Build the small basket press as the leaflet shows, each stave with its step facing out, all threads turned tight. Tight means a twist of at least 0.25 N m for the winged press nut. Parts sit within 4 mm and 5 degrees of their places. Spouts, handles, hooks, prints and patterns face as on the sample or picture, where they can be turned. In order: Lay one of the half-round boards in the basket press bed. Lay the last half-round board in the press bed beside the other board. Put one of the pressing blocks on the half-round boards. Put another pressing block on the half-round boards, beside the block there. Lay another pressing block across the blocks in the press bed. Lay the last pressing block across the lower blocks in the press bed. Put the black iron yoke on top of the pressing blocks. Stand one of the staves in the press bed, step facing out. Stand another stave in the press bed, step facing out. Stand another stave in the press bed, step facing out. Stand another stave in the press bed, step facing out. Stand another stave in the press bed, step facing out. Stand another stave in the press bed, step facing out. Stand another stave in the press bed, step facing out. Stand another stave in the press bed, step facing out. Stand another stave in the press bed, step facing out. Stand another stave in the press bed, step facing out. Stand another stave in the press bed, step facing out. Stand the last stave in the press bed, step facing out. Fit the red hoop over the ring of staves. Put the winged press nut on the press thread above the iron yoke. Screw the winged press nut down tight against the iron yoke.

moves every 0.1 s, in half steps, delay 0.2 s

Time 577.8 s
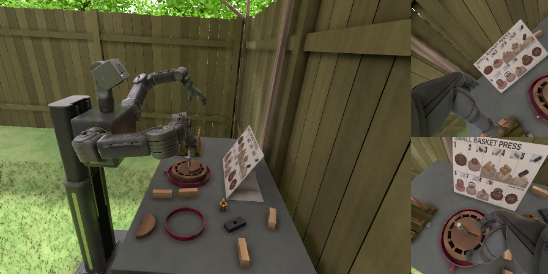C523 R479623504460576551588547497048t513509604i520570605m505571605r492534555l482533550e469574408 L488584570500600500400500502081t513510603i518411604m503410605r489410602l476412586e401561603

hold
hold
hold
hold
hold
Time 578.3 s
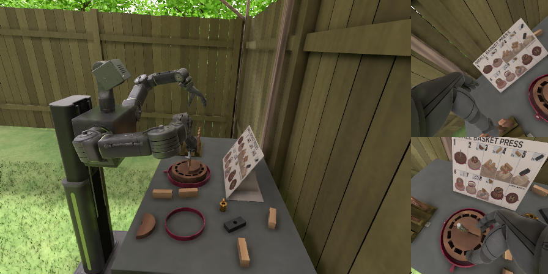C523 R480624505460576550588548497048t513509604i520570605m505571605r492534555l482533550e468574407 L490586571500600500400500502081t513510603i518411604m503410605r489410602l476412586e400562603

hold
hold
hold
hold
R497494497 L497494497
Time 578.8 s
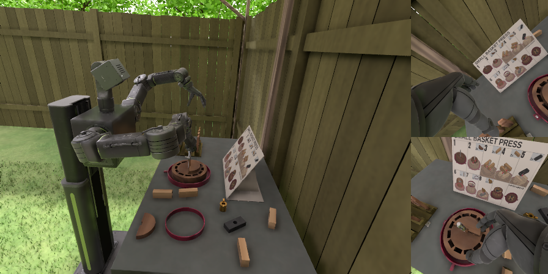C523 R480624505460576550588548497048t513509604i520570605m505571605r492534555l482533550e468574407 L489585571500600500400500502081t513510603i518411604m503410605r489410602l476412586e400562603

R498486499e501488503 L498486499e503486499
R498474499e501474503 L498474499e502474501
R498460499e501460503 L496460499e502458501
R497448497e500452500 L497448497e503448499
R497436497e500446500 L497436497e501440496
